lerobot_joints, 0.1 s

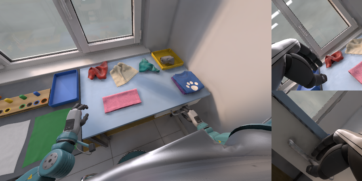R joints -13 57 -50 74 -106 -62 169, 306 -442 638, 67 0 -75, 75 0 67, 24, tips 15 28 125, 21 66 125, 4 67 126. L joints 15 50 -60 134 -45 -58 85, 426 141 848, 61 -18 -77, -77 10 -63, 20, tips 15 -29 124, 21 -64 125, 4 -64 125. Torso joints 263. Base. Head -20 54. Camera 154 -25 1308, 55 -20 -81, -34 -94 0
{"right_j1.pos": -12.6, "right_j2.pos": 56.6, "right_j3.pos": -49.9, "right_j4.pos": 74.2, "right_j5.pos": -105.8, "right_j6.pos": -62.3, "right_j7.pos": 168.6, "right_grip.pos": 25, "right_thumb_x.pos": 14.8, "right_thumb_y.pos": 27.6, "right_thumb_z.pos": 124.5, "right_index_x.pos": 21.3, "right_index_y.pos": 66.4, "right_index_z.pos": 125.5, "right_middle_x.pos": 4.1, "right_middle_y.pos": 66.5, "right_middle_z.pos": 125.7, "left_j1.pos": 15.4, "left_j2.pos": 50.0, "left_j3.pos": -59.5, "left_j4.pos": 134.3, "left_j5.pos": -45.2, "left_j6.pos": -57.8, "left_j7.pos": 85.3, "left_grip.pos": 21, "left_thumb_x.pos": 15.2, "left_thumb_y.pos": -29.0, "left_thumb_z.pos": 124.5, "left_index_x.pos": 21.3, "left_index_y.pos": -64.4, "left_index_z.pos": 125.3, "left_middle_x.pos": 3.9, "left_middle_y.pos": -64.4, "left_middle_z.pos": 125.3, "t1.pos": 263.3, "forward.pos": 0.0, "left.pos": 0.0, "turn_left.pos": 0.0, "pan.pos": -20.1, "tilt.pos": 54.5}

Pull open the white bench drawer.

{"right_j1.pos": -11.7, "right_j2.pos": 56.0, "right_j3.pos": -50.1, "right_j4.pos": 73.1, "right_j5.pos": -106.2, "right_j6.pos": -61.9, "right_j7.pos": 169.0, "right_grip.pos": 16, "right_thumb_x.pos": 15.8, "right_thumb_y.pos": 32.6, "right_thumb_z.pos": 123.5, "right_index_x.pos": 21.3, "right_index_y.pos": 63.4, "right_index_z.pos": 124.5, "right_middle_x.pos": 4.1, "right_middle_y.pos": 64.5, "right_middle_z.pos": 124.7, "left_j1.pos": 15.4, "left_j2.pos": 50.0, "left_j3.pos": -59.5, "left_j4.pos": 134.3, "left_j5.pos": -45.1, "left_j6.pos": -57.8, "left_j7.pos": 85.3, "left_grip.pos": 21, "left_thumb_x.pos": 15.2, "left_thumb_y.pos": -28.5, "left_thumb_z.pos": 124.7, "left_index_x.pos": 21.3, "left_index_y.pos": -64.4, "left_index_z.pos": 125.3, "left_middle_x.pos": 3.9, "left_middle_y.pos": -65.1, "left_middle_z.pos": 125.3, "t1.pos": 263.3, "forward.pos": 0.0, "left.pos": 0.0, "turn_left.pos": 0.0, "pan.pos": -20.1, "tilt.pos": 54.5}
